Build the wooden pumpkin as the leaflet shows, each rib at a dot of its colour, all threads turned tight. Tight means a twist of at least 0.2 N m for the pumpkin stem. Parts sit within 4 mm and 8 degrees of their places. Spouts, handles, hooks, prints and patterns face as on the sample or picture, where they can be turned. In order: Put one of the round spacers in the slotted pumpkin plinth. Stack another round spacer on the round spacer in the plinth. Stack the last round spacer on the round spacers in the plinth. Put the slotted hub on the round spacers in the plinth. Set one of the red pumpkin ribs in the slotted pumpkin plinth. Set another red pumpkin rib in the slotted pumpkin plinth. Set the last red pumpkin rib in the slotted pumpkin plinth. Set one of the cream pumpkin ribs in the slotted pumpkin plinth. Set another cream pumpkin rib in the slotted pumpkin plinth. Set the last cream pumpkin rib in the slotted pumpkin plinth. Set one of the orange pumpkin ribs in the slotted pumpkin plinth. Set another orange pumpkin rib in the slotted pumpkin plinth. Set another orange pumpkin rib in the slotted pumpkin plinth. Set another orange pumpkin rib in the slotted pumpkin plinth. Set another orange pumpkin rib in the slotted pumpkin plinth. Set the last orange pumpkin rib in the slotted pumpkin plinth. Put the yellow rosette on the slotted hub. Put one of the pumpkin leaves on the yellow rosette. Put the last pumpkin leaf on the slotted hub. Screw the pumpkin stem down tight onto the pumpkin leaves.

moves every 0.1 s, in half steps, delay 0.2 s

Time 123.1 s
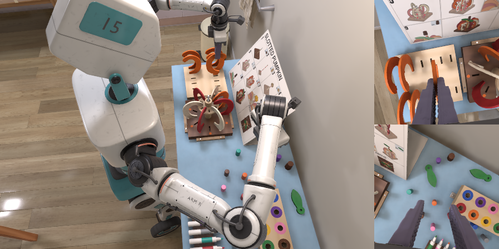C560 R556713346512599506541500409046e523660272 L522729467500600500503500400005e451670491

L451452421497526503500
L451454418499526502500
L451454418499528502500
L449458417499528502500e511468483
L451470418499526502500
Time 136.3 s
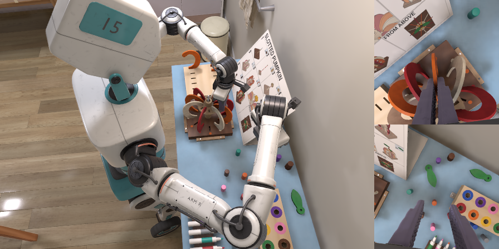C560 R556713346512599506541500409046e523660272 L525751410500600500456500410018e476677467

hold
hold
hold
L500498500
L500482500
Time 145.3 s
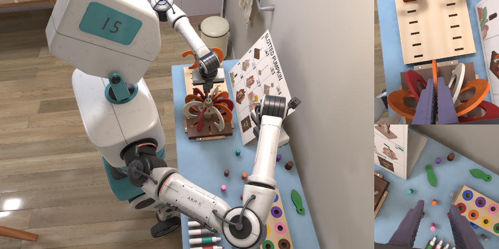C560 R555712346512599506541500409046e523660272 L509751435498597526600500507005e467668477

hold
L500502500
hold
hold
L500502500500500500514
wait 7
L500480500
L500456500
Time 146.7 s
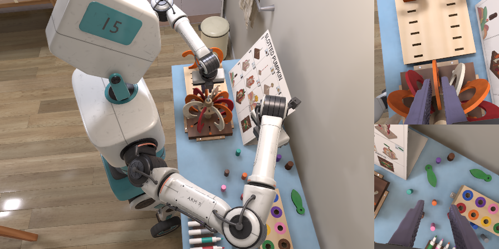C560 R556713346512599506541500409046e523660272 L509751435498597526600500507019e467668477

L499430502
L496420507499494502500
L489440532496474499500
L479470558493454499500
L473494571491446498500
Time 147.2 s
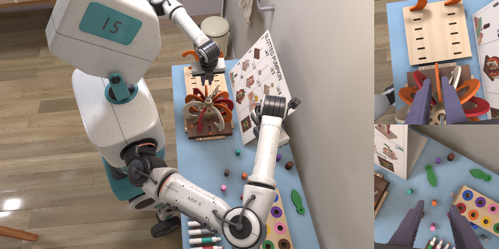C560 R556713346512599506541500409046e523660272 L508735437497597525599500512019e465662478

L475504575493444496500
L474510572493444496500e437510542
L476512573493444496500e436510538
L477510572494444495500
L477510572495446493500
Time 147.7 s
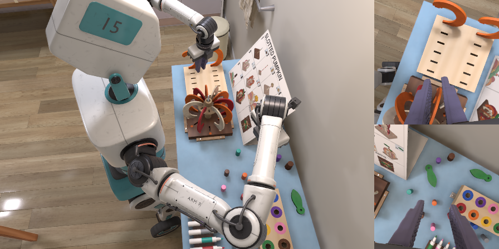C560 R556713346512599506541500409046e523660272 L502735457490599513580500560019e449663490

L477512572496446492500
L479512573496444492500
L479510576496444492500
L479510576498446490500
L480510572499448492500
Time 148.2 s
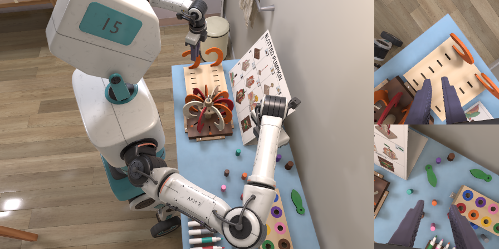C560 R556712346512599506541500409046e523660272 L496738477493600503537500593019e431668498

L481508567501450493500
L485506553499460494500
L491506536501474496500
L496504517501488498500e490494500
Le498490499
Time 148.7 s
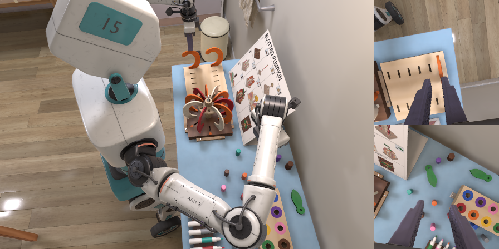C560 R556712346512599506541500409046e523660272 L491740495500600499493501600019e417672501

hold
hold
L499512502
L499528502
L500540500
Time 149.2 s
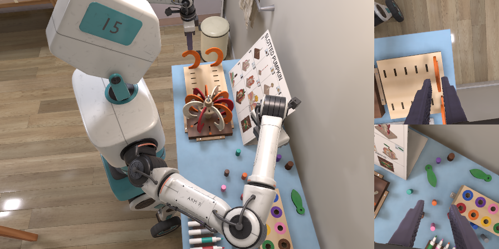C560 R556712346512599506541500409046e523660272 L490741496500600500490500600019e416671501

L502544501
L502540501
L500530500501500498500
L500516500
L500504500
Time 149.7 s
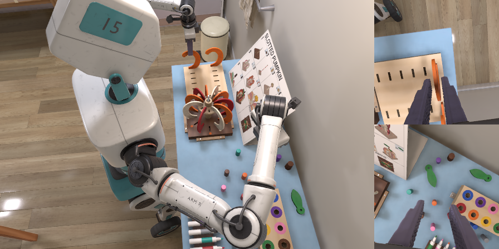C560 R556713346512599506541500409046e523660272 L491751496500600500491500600019e416674501

hold
hold
L500500500500500500481
hold
hold
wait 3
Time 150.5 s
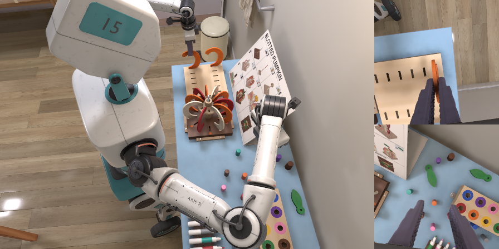C560 R556713346512599506541500409046e523660272 L491753496500600500491500600005e416675502

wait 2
L500478500
L500452500
L500426500
L500410497
L504404480499508502500
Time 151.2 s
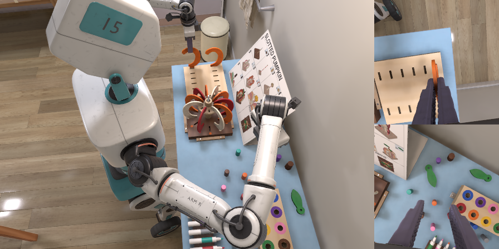C560 R556713346512599506541500409046e523660272 L491745496500600500491500600005e415674501

L509408461499520502500
L514420442502530501500e528464492
L516434423502536501500e534462489
L520446413500540500500e541466487
L521454408497544500500e545470486
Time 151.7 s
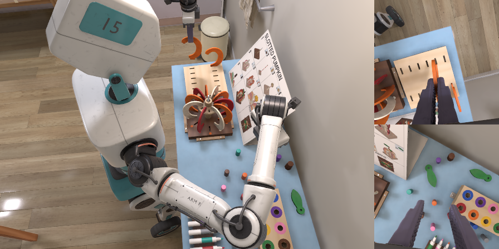C560 R556712346512599506541500409046e523660272 L493721486500600501508499600005e419666500

L522460407499546502500e548470482
L522464404500546500500e555470478
L523468402498546499500e557474474
L523470402497546500500e558472470
L523472400497546500500
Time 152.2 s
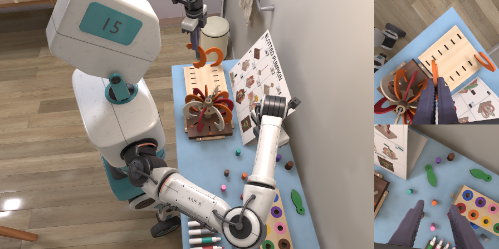C560 R556713346512599506541500409046e523660272 L498709460500600501549499587005e432657495

L523474400498546499500
L523480400500548500500
L523484400500548500500
L526492399498548499500
L524500398498548499500e560488443
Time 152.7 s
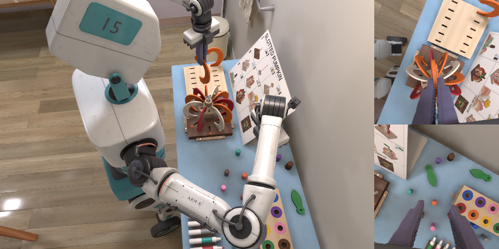C560 R556713346512599506541500409046e523660272 L505702429500600501585500552005e454649481

L521516401498548499500e558496442
L521534408500544500500e556510445
L517562429497534500500e549526460
L514584452498522499500
L506598477498512499500
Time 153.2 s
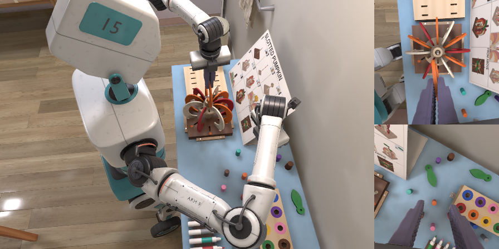C560 R555713346512599506541500409046e523660272 L510707405500600501599500515005e467648468

L501602493
L500602500
L502596501
L500576500
L499552502
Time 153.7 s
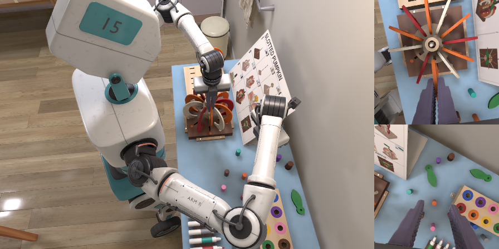C560 R556713346512599506541500409046e523660272 L511735400500600500600500507005e474661466

L499526502
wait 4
L500500500
L502504501
L500510503
L499512504498502499500
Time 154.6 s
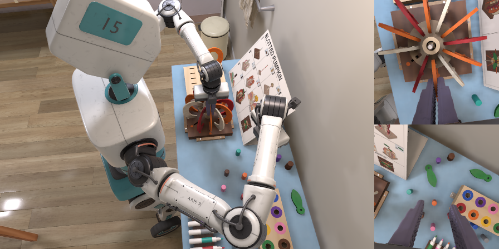C560 R556713346512599506541500409046e523660272 L511744401500600500600500508005e476667466

L500510503
L502510501
L500510500
L500510500
L500510500
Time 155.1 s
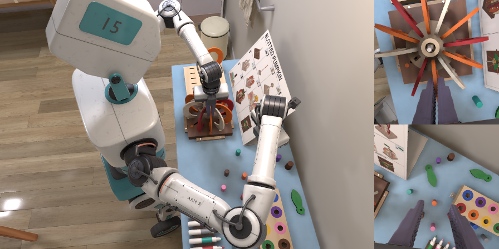C560 R555712346512599506541500409046e523660272 L512747401500600499600500507005e475669467

L500512500
L500512500
L500510500
hold
L500502500
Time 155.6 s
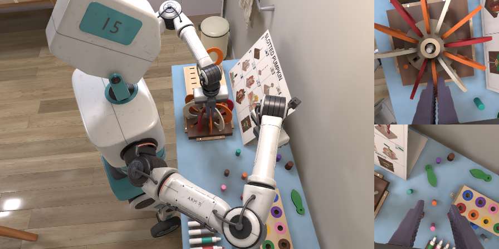C560 R556713346512599506541500409046e523660272 L511750401500600499600500507005e476670467

hold
hold
L500502500499500502514
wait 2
L500502500500500500500
hold
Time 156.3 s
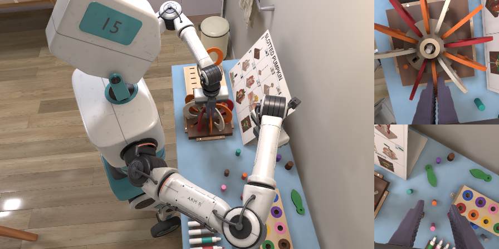C560 R556713346512599506541500409046e523660272 L511751401500600499600500507005e476671467

hold
hold
hold
L500478500e498478496
L500452500e494466498
L498426499
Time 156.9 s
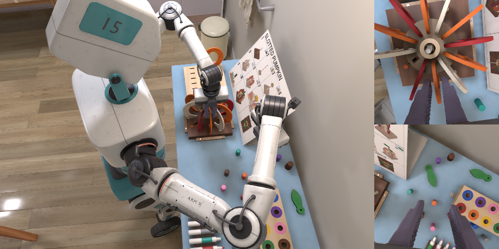C560 R556713346512599506541500409046e523660272 L512749401500600499600500507019e476669467

L499412507500496500500
L504434545500478500500
L508466582500462500500
L509490603499454502500
L508502607502450501500
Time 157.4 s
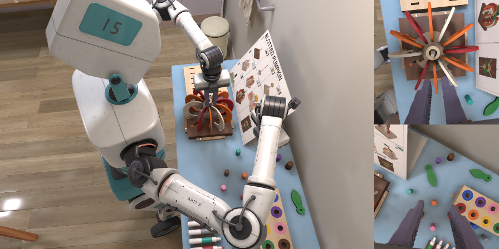C560 R556712346512599506541500409046e523660272 L512732408501600499598499518019e472661470

L509506606502450501500
L510508604502450501500
L509512606502450501500
L509512606500452500500e455506533
L509512606501452498500
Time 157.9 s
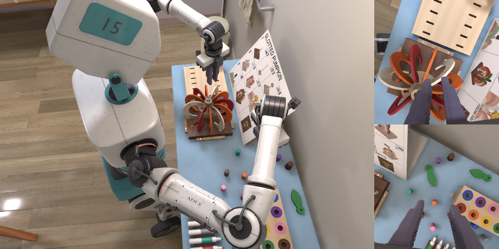C560 R556712346512599506541500409046e523660272 L515733437500600499579501561019e458663484

L509510606503452500500
L509512606502452501500
L510512604500450500500
L510512604501450498500
L510512604503452500500
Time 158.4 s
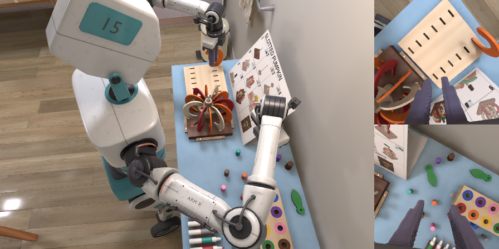C560 R556713346512599506541500409046e523660272 L518736467500600499542501591019e447666492

L509512603502454501500
L510512596502456501500
L506508575501464498500e503502500
L503506549501476498500e504496498
L503502525503488500500e504500498
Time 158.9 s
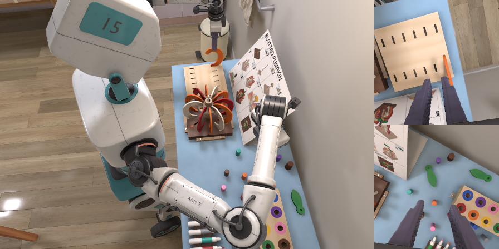C560 R556713346512599506541500409046e523660272 L520739494500600499499501600019e445669493

L502500507e501500498
hold
hold
hold
hold
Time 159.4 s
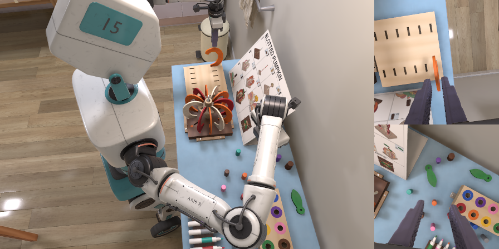C560 R556713346512599506541500409046e523660272 L521740499500600500491500600019e446669493

L500514500
L499530502
L497542500
L500546500
L500540500
L500530500
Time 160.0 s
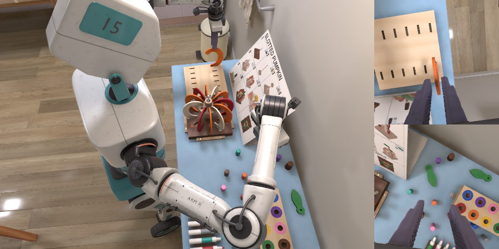C560 R556713346512599506541500409046e523660272 L521746499500600500491500600019e446671493

L500516500
L500506500
hold
hold
L500500500500500500481
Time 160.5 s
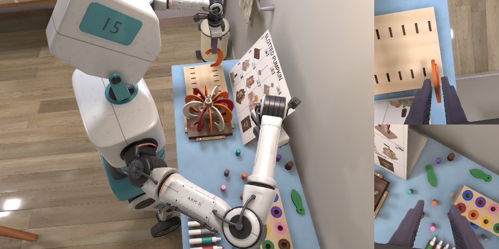C560 R556713346512599506541500409046e523660272 L521752499500600500491500600019e446674494

hold
hold
hold
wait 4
L500478500
L500454500
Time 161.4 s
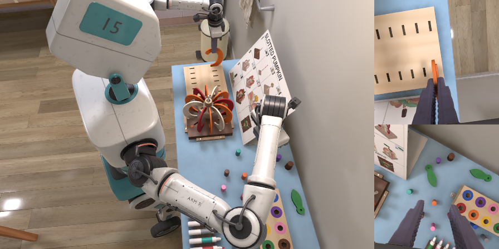C560 R556713346512599506541500409046e523660272 L521753499500600500491500600005e446674494

L500428500
L499412494500504500500
L491420470499524502500
L484440443499546502500
L482454434500556500500
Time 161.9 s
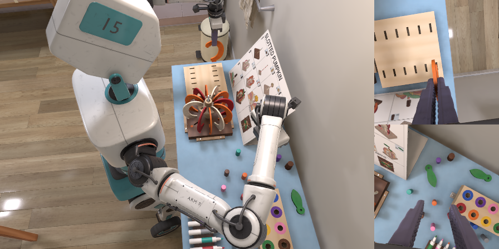C560 R556713346512599506541500409046e523660272 L521738499500600500492500600005e445669493

L482460431500558500500
L482466431499558502500e494480498
L482468431499556502500e495478496
L483470429499556502500
L481470428499558502500
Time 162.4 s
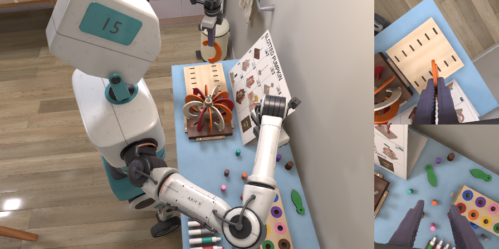C560 R556712346512599506541500409046e523660272 L516725481500600501542499591005e442663494

L482470431499558502500
L482472431500558500500
L483472429500558500500
L482472431499558502500
L482474431499558502500
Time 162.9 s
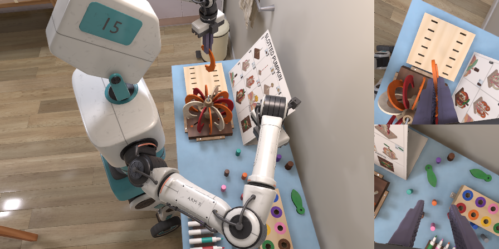C560 R556713346512599506541500409046e523660272 L510715460500600501587499550005e443658491

L482476431499558502500e515480484
L482476431499556502500
L482478431497556500500
L482482431498558499500
L482486431500558500500
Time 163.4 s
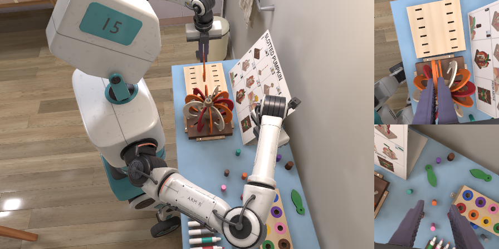C560 R556713346512599506541500409046e523660272 L505709442500600501600500502005e447654488

L480492429499558502500
L483498429499558502500
L482506431500558500500
L482518431500556500500e534502474
L485546439499550502500e533512478
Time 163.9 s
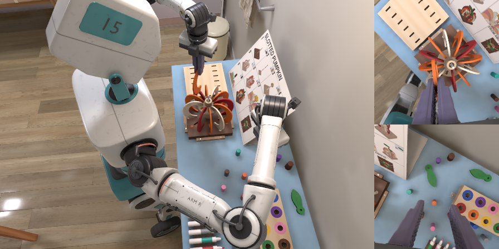C560 R556713346512599506541500409046e523660272 L500706423500600500585500447005e456653482

L488572451499540502500
L492590472498524499500
L498598490
L500600500
L502594501
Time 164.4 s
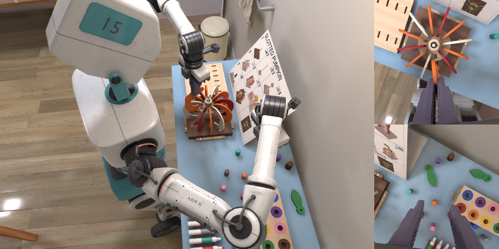C560 R556713346512599506541500409046e523660272 L496721408500600501556500417005e465658476

L500574500500500500500
L500550500
L500526500e502508501
Le499496502
hold
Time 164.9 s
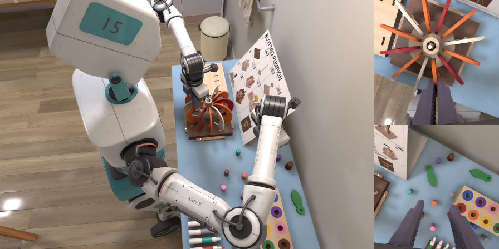C560 R556713346512599506541500409046e523660272 L496743408500600500556500417005e467670478

hold
hold
L502504501
L502508501
L502512501499500502500
L502512501
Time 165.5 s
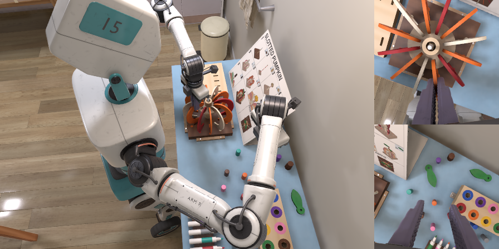C560 R556713346512599506541500409046e523660272 L496744408500600500556500417005e467670477

L502510501
L500508500
L500510500
L500512500
L501512498
